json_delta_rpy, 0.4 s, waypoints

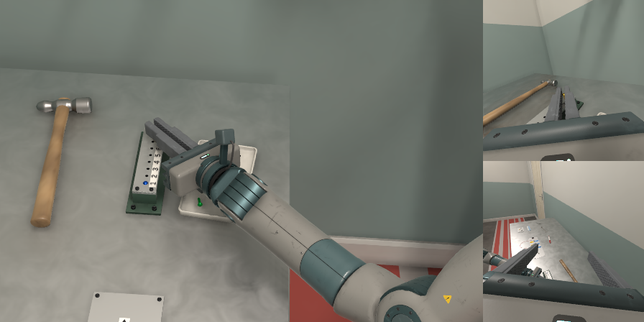R 639 -360 1310, 55 72 -43, 77 -63 -7, 128. L 656 -247 859, 54 -83 -14, -84 -55 -3, 7. Camera 634 815 1839, -9 -70 -71, -100 9 4

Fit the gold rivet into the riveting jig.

{"right": {"position": {"x": -0.3, "y": 0.2, "z": -0.3}, "rotation": {"roll": -0.1, "pitch": -0.1, "yaw": 0.0}}, "left": {"position": {"x": -0.5, "y": 0.2, "z": -5.0}, "rotation": {"roll": 0.0, "pitch": 0.1, "yaw": -0.1}, "grip": 0.04}}
